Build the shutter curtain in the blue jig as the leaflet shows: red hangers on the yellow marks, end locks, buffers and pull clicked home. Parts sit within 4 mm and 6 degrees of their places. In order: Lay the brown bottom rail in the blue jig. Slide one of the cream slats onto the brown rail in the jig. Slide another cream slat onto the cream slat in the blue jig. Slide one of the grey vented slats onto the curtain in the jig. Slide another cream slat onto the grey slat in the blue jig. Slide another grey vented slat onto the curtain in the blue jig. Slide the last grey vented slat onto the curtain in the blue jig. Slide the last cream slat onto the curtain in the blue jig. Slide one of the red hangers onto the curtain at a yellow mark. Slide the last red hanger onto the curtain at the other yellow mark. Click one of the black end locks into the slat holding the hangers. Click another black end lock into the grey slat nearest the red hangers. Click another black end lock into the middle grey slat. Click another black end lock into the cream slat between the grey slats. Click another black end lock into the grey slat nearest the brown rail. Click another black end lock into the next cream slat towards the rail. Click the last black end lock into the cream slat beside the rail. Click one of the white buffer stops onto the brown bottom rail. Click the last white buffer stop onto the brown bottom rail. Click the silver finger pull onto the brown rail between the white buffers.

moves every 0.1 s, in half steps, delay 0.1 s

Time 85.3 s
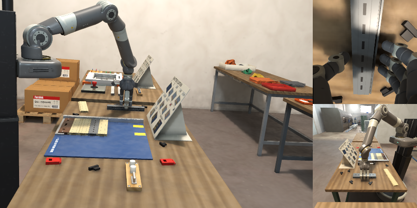C514 R462632768500600500488500599063t500456676i530543678m500542678r470542678e431490708

Rt500505500i500497500m500497500r500498500
Ri500497500m500497500r500498500
Rt500505500i500495500m500495500r500495500
Rr500495500
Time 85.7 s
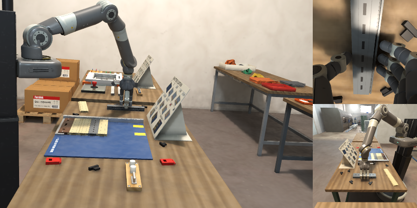C514 R462632768500600500488500599053t500461676i530538678m500538678r470538678e431490708

Rt500505500i500495500m500495500r500495500
Rt500504499i500498499m500498499r500499500
Rt500510497i500495498m500495498r500496499
Rt500517495i500493498m500492498r500493498
R500498498
